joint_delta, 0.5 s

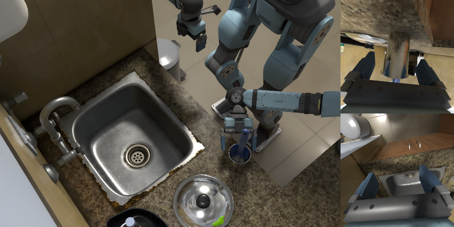R joints 41 17 -63 113 48 -112 76, 432 -28 1093, 0 0 -100, 0 100 0, 94. L joints 27 41 -67 99 -13 -95 109, 534 354 933, 54 65 -53, -77 64 1, 94. Torso joints 513. Camera 1014 677 2151, -27 -42 -87, -79 61 -5

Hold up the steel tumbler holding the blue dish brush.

R500500500500501499500500 L516512499465517543502500
